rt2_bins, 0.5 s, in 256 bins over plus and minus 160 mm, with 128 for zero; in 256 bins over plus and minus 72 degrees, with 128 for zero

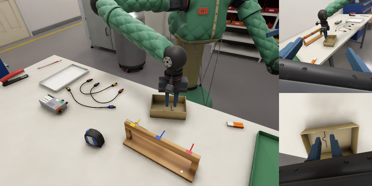R 820 -404 80, 5 -1 -100, -16 -99 0, 23. L 725 51 310, 16 -97 -16, -91 -8 -40, 110. Camera 1352 -559 577, -78 3 -62, 8 100 -5

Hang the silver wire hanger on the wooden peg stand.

0 125 131 120 129 132 123 202 128 128 128 128 128 128 0
